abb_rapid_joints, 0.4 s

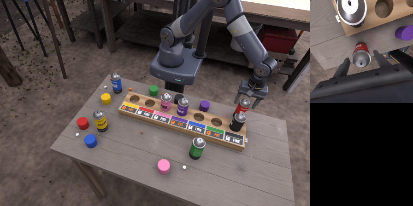R joints -65 46 79 0 56 65, 270 455 107, 1 0 -100, 1 -100 0, 74. Torso joints 554. Base. Camera 1019 262 820, -62 -23 -75, -37 93 2
MoveAbsJ [-65.4,45.6,78.6,-0.4,55.8,65.3], vmax, fine, tool0;
g_MoveTo 74.0;
Set_torso [553.7];
Set_base [0.0,0.0,0.0];

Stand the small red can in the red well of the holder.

MoveAbsJ [-65.3,46.3,78.7,-0.5,55.0,65.3], vmax, fine, tool0;
g_MoveTo 43.9;
Set_base [0.1,0.1,0.0];
